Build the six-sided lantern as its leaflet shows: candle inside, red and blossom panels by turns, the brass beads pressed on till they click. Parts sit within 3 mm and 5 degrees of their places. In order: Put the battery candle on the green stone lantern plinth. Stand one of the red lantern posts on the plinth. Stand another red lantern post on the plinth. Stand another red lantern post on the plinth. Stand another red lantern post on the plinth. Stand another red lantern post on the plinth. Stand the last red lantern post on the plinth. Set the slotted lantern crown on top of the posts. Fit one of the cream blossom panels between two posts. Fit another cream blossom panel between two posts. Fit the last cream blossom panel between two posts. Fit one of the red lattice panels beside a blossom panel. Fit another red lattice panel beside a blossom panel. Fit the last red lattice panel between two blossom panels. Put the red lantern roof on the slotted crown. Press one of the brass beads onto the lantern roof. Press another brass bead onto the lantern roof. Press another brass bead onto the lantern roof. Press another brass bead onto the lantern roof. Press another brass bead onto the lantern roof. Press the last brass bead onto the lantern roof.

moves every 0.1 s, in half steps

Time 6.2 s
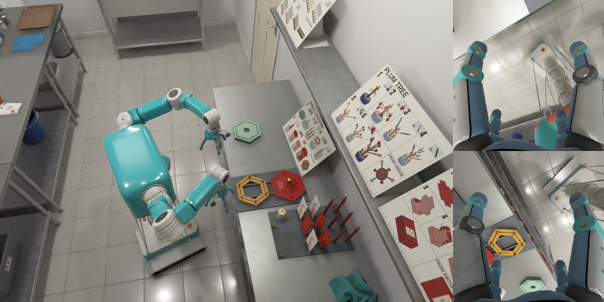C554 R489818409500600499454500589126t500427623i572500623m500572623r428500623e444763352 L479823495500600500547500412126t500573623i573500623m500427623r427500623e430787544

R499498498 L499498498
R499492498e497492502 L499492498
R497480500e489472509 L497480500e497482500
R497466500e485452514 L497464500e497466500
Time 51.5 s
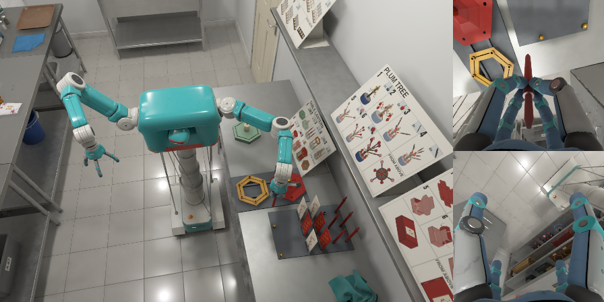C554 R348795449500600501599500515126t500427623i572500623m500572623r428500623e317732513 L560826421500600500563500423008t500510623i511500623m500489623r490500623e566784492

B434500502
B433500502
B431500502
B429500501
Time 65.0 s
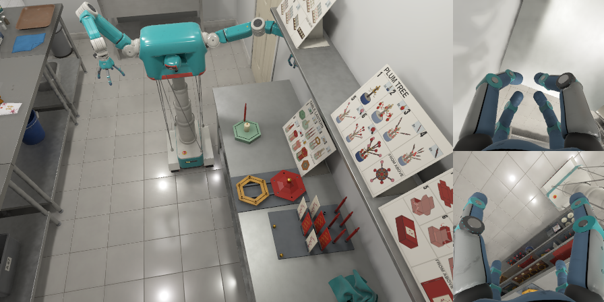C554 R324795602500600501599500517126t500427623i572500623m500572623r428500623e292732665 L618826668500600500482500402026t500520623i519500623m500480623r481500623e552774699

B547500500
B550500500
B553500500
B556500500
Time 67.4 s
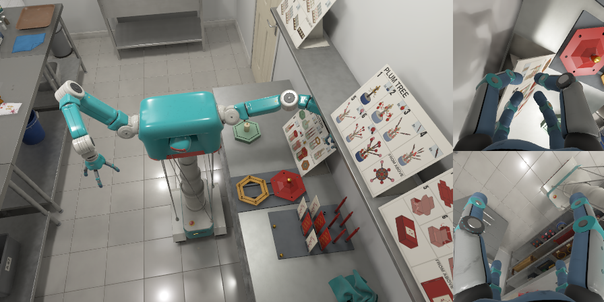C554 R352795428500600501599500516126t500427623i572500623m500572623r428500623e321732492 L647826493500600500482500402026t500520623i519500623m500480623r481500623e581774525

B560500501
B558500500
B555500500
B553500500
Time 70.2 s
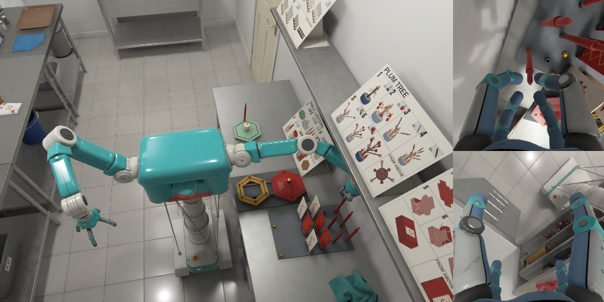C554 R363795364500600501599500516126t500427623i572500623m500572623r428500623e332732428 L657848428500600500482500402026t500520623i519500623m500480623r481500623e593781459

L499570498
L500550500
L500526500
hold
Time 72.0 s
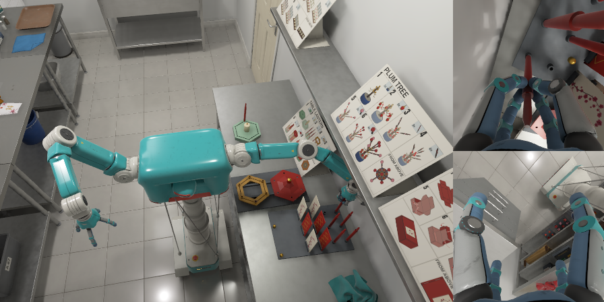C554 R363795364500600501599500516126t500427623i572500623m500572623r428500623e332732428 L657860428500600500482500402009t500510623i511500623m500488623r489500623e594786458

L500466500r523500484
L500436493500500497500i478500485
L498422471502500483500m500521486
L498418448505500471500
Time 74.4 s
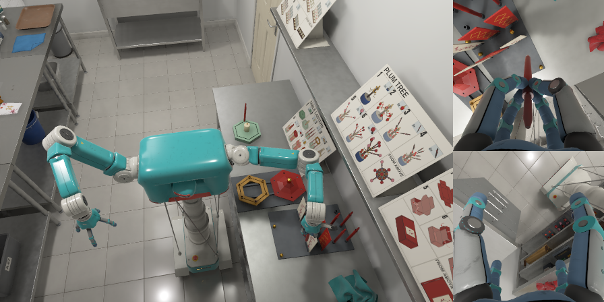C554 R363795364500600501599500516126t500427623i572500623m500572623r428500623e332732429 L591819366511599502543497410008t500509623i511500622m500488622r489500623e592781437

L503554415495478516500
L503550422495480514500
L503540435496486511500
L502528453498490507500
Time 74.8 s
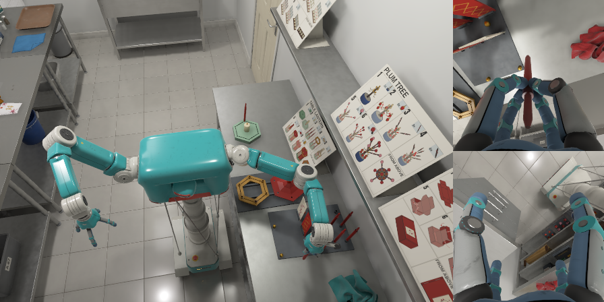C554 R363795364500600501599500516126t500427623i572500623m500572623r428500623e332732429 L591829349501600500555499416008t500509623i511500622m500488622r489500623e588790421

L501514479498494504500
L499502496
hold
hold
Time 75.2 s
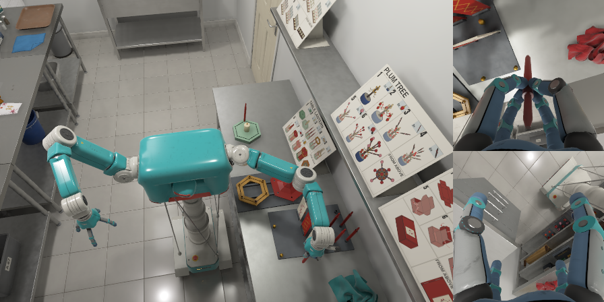C554 R363795364500600501599500516126t500427623i572500623m500572623r428500623e332732428 L591831348500600499556500417008t500509623i511500622m500488622r489500623e586791419

hold
hold
B499500500
B496500500
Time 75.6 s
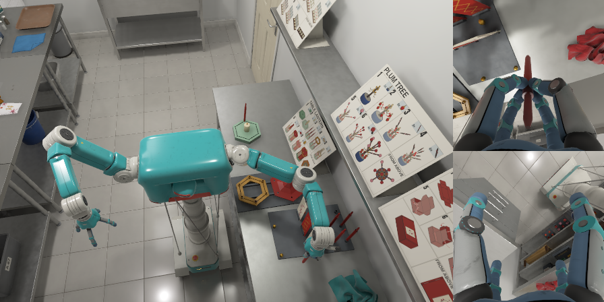C554 R363795364500600501599500516126t500427623i572500623m500572623r428500623e332732429 L591831348500600499556499417008t500509623i511500622m500488622r489500623e586791419

B491500500
B486500500
B482500500
B477500500
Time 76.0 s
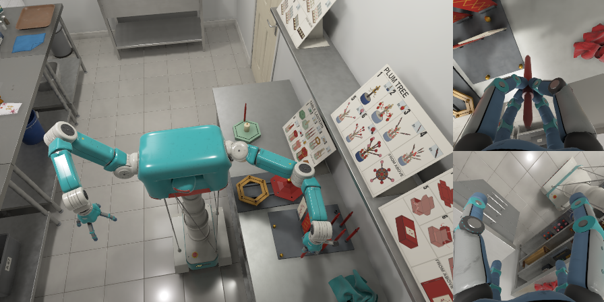C554 R362795371500600501599500516126t500427623i572500623m500572623r428500623e331732434 L590831355500600499556500417008t500509623i511500622m500488622r489500623e585791425

B472500500
B468500500
B464500500
B460500501
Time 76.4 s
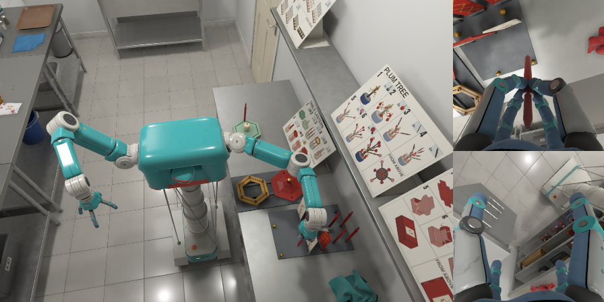C554 R359795386500600501599500516126t500427623i572500623m500572623r428500623e329732448 L587831369500600499556500417008t500509623i511500622m500488622r489500623e583791438

B455500501
B452500501
B449500501
B445500501
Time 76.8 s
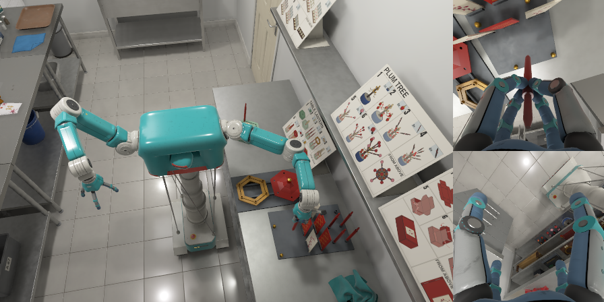C554 R356795405500600501599500516126t500427623i572500623m500572623r428500623e325732469 L584831388500600499556500417008t500509623i511500622m500488622r489500623e580791459

B441500501
B439500501
B437500501
B434500501
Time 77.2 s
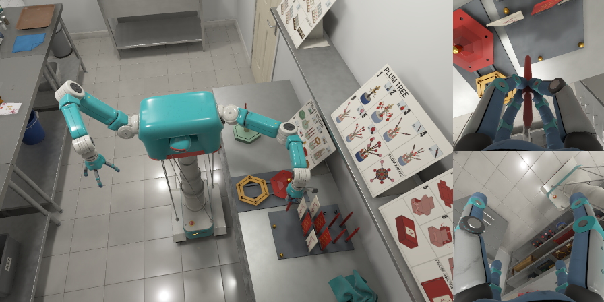C554 R352795431500600501599500516126t500427623i572500623m500572623r428500623e321732496 L580831415500600499556499417008t500509623i511500622m500488622r489500623e575791486

B432500501
B431500501
B428499501
B428499501
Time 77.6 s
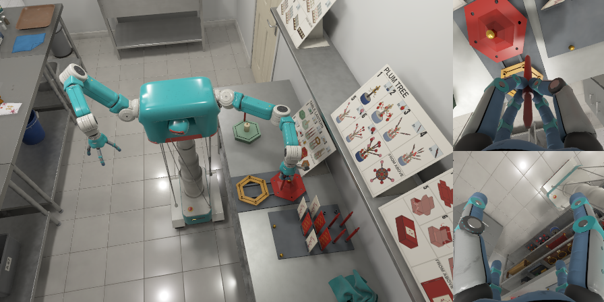C554 R347795461500600501599500517126t500427623i572500623m500572623r428500623e316732526 L575831446500600499556500417008t500509623i511500622m500488622r489500623e570791517

B428500500
B426500499
B427500499
B427500500
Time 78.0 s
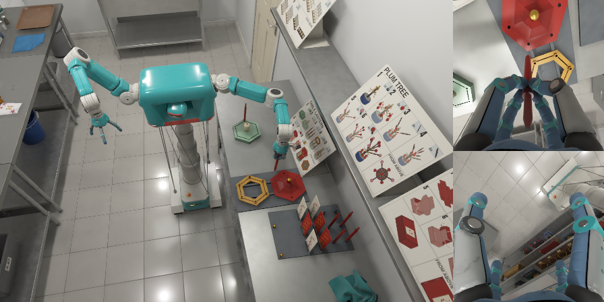C554 R341795498500600501599500517126t500427623i572500623m500572623r428500623e310732558 L569831482500600499556499417008t500509623i511500622m500488622r489500623e565791549

B427500500
B427500500
B428500500
B430500500
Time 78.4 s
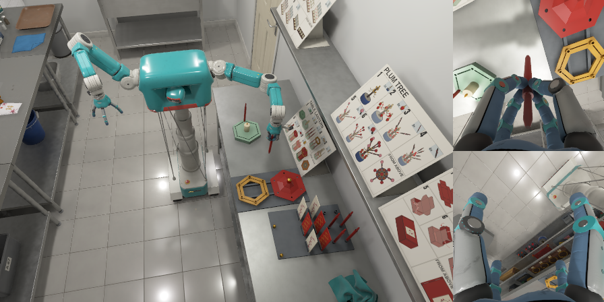C554 R336795530500600501599500517126t500427623i572500623m500572623r428500623e305732589 L564831514500600499556499417008t500509623i511500622m500488622r489500623e559791581

B432500500
B435500500
B436500501
B438500501
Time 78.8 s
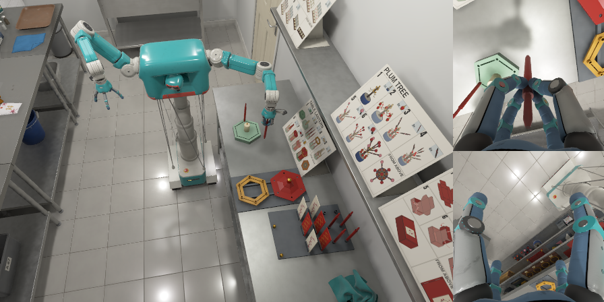C554 R331795558500600501599500517126t500427623i572500623m500572623r428500623e300732618 L559831542500600499556499417008t500509623i511500622m500488622r489500623e555791610

B441500501
B444500501
B448500501
B451500501
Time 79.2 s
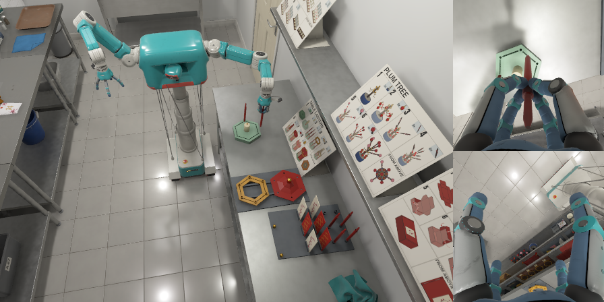C554 R327795582500600501599500517126t500427623i572500623m500572623r428500623e296732643 L555831566500600499556499417008t500509623i511500622m500488622r489500623e550791635

B454500501
B459500501
B463500501
B467500501
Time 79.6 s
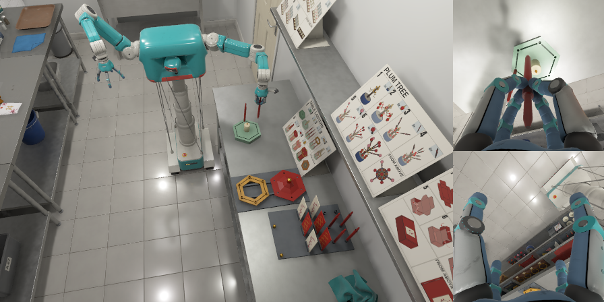C554 R324795599500600501599500517126t500427623i572500623m500572623r428500623e292732661 L552831584500600499557499418008t500509623i511500622m500488622r489500623e547791653

B471500501
B476500501
B481500501
B485500501
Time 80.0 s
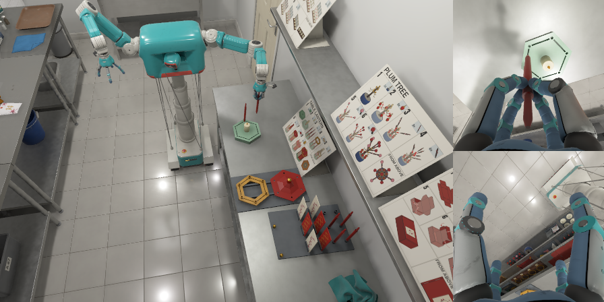C554 R322795609500600501599500517126t500427623i572500623m500572623r428500623e291732672 L550831594500600499557499418008t500509623i511500622m500488622r489500623e545791664

B490500501
B495500500
hold
hold
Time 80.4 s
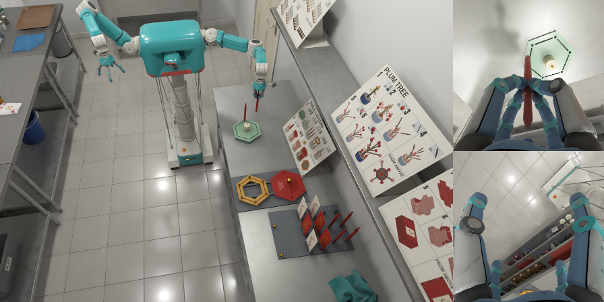C554 R322795611500600501599500517126t500427623i572500623m500572623r428500623e290732675 L550831596500600499557499418008t500509623i511500622m500488622r489500623e545791667

hold
hold
hold
L502520496
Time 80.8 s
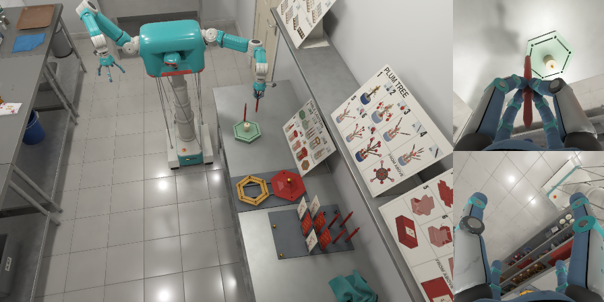C554 R322795611500600501599500517126t500427623i572500623m500572623r428500623e290732675 L550831596500600499557499418008t500509623i511500622m500488622r489500623e545791667

L504544489
L505562486
L506568485
L506566488t500484489i479501486r522501485
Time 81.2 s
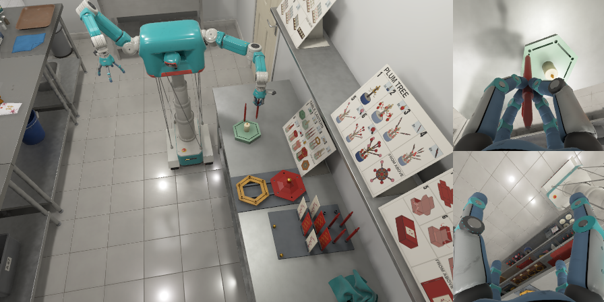C554 R322795611500600501599500517126t500427623i572500623m500572623r428500623e290732675 L552845593500600500557500418008t500509623i511500622m500488622r489500623e544796665

L503560490498500501500
L502550496
L500534500500500500500
L500518503
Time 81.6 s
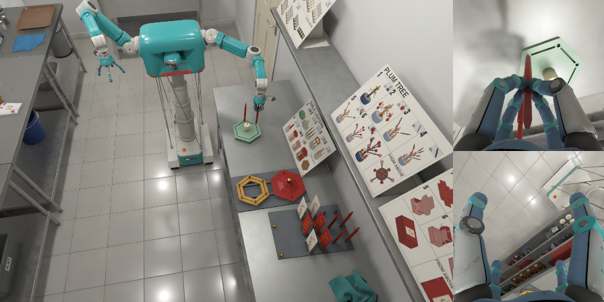C554 R322795611500600501599500517126t500427623i572500623m500572623r428500623e290732675 L552856592499600500557500418008t500509622i511500622m500488622r490500623e543802664

hold
L500496500
L500496500
hold
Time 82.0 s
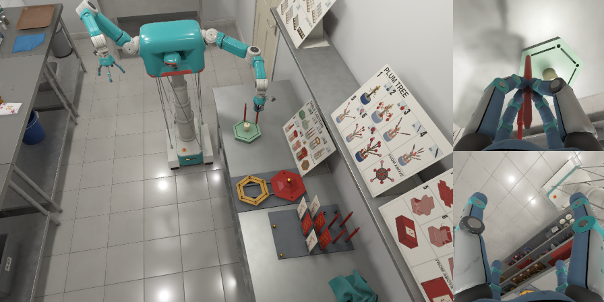C554 R322795611500600501599500517126t500427623i572500623m500572623r428500623e290732675 L552856592500600499557500418008t500509622i511500622m500488622r490500623e543802664

L497498502
L494500502
hold
hold
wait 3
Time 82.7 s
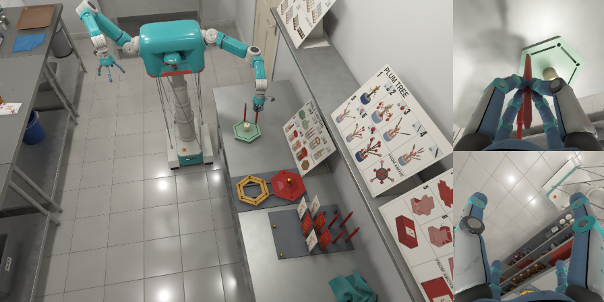C554 R322795611500600501599500517126t500427623i572500623m500572623r428500623e290732675 L551856592500600499557500418008t500509622i511500622m500488622r490500623e543802664

L500496503
hold
hold
hold
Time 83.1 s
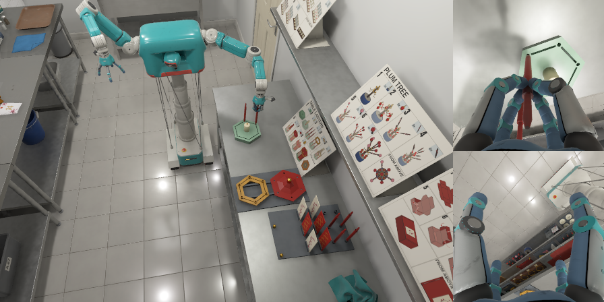C554 R322795611500600501599500517126t500427623i572500623m500572623r428500623e290732675 L551856592499600499557500418008t500509622i511500622m500488622r490500623e543802664

hold
hold
L501498502
L501500502
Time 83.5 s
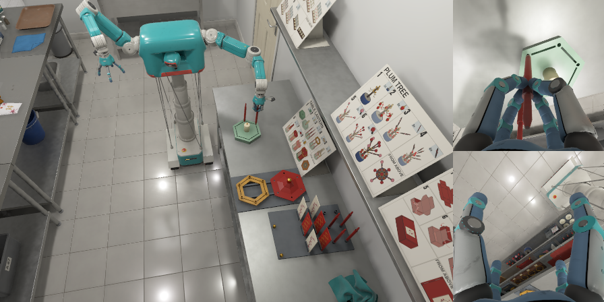C554 R322795611500600501599500517126t500427623i572500623m500572623r428500623e290732675 L551856592500600499557500418008t500509622i511500622m500488622r490500623e543802664

L500504503
L498508501
L500508500
L500508500501500502500
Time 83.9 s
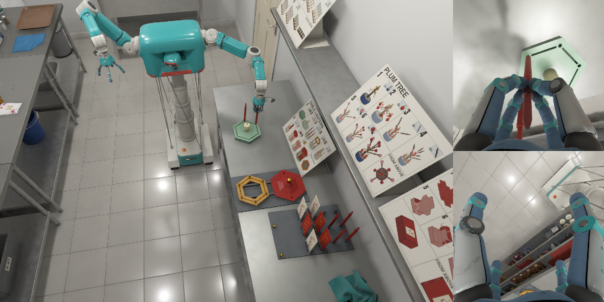C554 R322795611500600501599500517126t500427623i572500623m500572623r428500623e290732675 L551858592499600500557500418008t500509622i511500622m500488622r490500623e543803664

L501510502
L500510500
L500508500
L501508502
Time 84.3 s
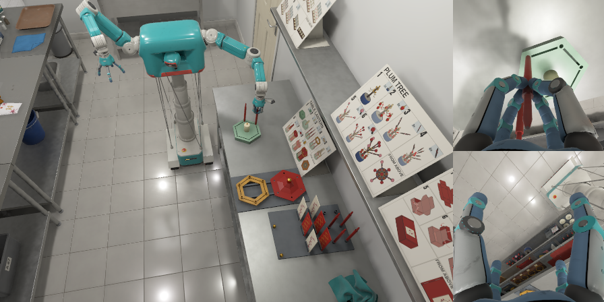C554 R322795611500600501599500517126t500427623i572500623m500572623r428500623e290732675 L551861592499600500557501418008t500509622i511500622m500488622r490500623e542804663

L501506502
hold
hold
hold
